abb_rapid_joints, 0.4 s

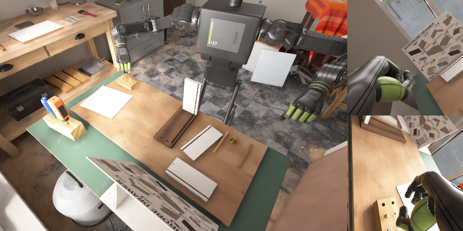R joints -44 52 55 110 99 -75 -53, 285 -472 937, 8 4 -100, 76 64 9, 9, tips 17 30 107, 18 64 108, 6 43 74, -10 41 66, -21 39 60. L joints 38 89 -34 119 75 -29 16, 494 329 1102, 46 -16 -87, -81 33 -48, 0, tips 35 -65 102, 20 -42 64, 5 -40 64, -10 -38 59, -22 -38 55. Torso joints 448. Base. Camera 1025 149 1594, -61 -27 -74, -42 91 1
T_ROB_R: MoveAbsJ [-44.4,52.4,55.3,109.7,99.2,-74.9,-53.4], vmax, fine, tool0;
T_ROB_R: g_MoveTo 8.7;
T_ROB_R: Set_thumb [17.2,30.0,106.5];
T_ROB_R: Set_index [17.8,64.0,107.9];
T_ROB_R: Set_middle [6.2,43.4,74.2];
T_ROB_R: Set_ring [-9.7,40.5,66.2];
T_ROB_R: Set_little [-21.5,39.3,59.7];
T_ROB_L: MoveAbsJ [37.7,89.4,-34.2,119.2,75.1,-28.6,16.4], vmax, fine, tool0;
T_ROB_L: g_MoveTo 0.0;
T_ROB_L: Set_thumb [35.0,-65.0,102.0];
T_ROB_L: Set_index [20.5,-41.7,63.9];
T_ROB_L: Set_middle [5.2,-40.0,63.9];
T_ROB_L: Set_ring [-9.5,-37.5,58.7];
T_ROB_L: Set_little [-21.9,-37.6,54.7];
Set_torso [447.8];
Set_base [0.0,0.0,0.0];

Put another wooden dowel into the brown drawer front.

T_ROB_R: MoveAbsJ [-45.6,51.2,50.8,107.8,93.6,-72.5,-53.8], vmax, fine, tool0;
T_ROB_R: Set_thumb [17.3,29.8,106.6];
T_ROB_R: Set_index [17.3,64.2,108.4];
T_ROB_R: Set_middle [6.0,43.4,74.7];
T_ROB_R: Set_ring [-9.7,40.6,66.3];
T_ROB_R: Set_little [-21.3,39.3,59.7];
T_ROB_L: MoveAbsJ [37.2,90.3,-34.4,117.5,68.7,-27.4,24.2], vmax, fine, tool0;
T_ROB_L: Set_thumb [34.7,-65.2,101.8];
T_ROB_L: Set_index [20.5,-41.9,64.2];
T_ROB_L: Set_middle [5.2,-39.9,63.8];
T_ROB_L: Set_ring [-9.6,-37.6,59.2];
T_ROB_L: Set_little [-21.4,-36.7,54.9];
Set_base [0.0,0.1,0.0];
